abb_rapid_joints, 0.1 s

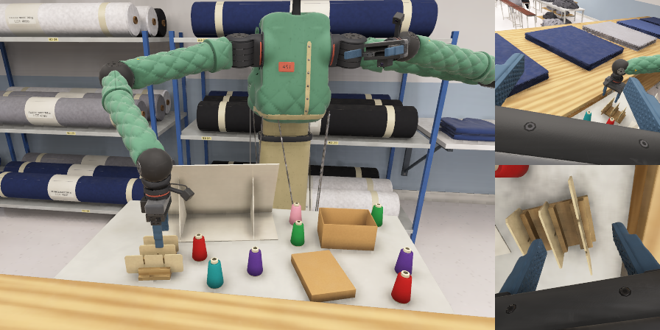R joints 77 57 -97 87 -97 71 -60, 816 -457 138, 0 0 -100, 100 3 0, 73. L joints 73 64 -66 136 36 -26 -132, 671 108 612, 64 -76 -7, -76 -64 -10, 110. Torso joints 850. Base. Camera 1626 -236 653, -93 2 -36, 2 100 0
T_ROB_R: MoveAbsJ [76.7,56.7,-97.5,87.0,-96.7,70.9,-59.8], vmax, fine, tool0;
T_ROB_R: g_MoveTo 73.5;
T_ROB_L: MoveAbsJ [72.5,64.4,-65.7,136.5,35.7,-25.6,-132.4], vmax, fine, tool0;
T_ROB_L: g_MoveTo 110.0;
Set_torso [849.6];
Set_base [0.0,0.0,0.0];

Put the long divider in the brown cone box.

T_ROB_R: MoveAbsJ [75.6,56.8,-97.5,85.5,-96.7,69.8,-61.2], vmax, fine, tool0;
T_ROB_R: g_MoveTo 34.5;
